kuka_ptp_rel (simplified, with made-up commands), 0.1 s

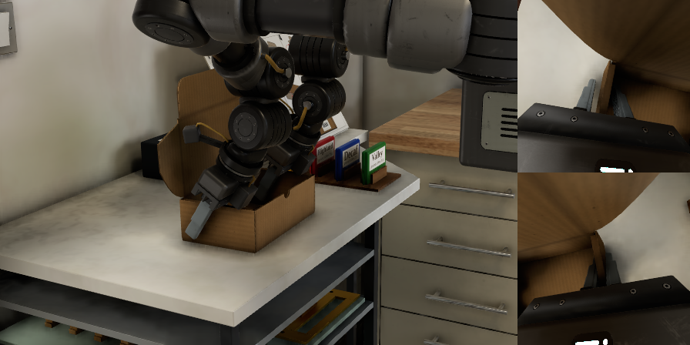R joints 96 6 -121 102 -60 -32 1, 575 -67 938, 53 3 -85, 6 -100 0, 9. L joints 97 14 -123 110 -64 -36 8, 562 143 940, 54 5 -84, 7 -100 -1, 30. Torso joints 801. Camera -226 1183 1403, 52 -81 -28, -84 -54 -3

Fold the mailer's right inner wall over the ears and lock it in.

R: GRIP(5.0)
L: PTP_REL {A1 -0.03, A2 0.01, A3 -0.02, A4 0.02, A5 0.02, A6 -0.05, A7 0.01}
L: GRIP(31.6)
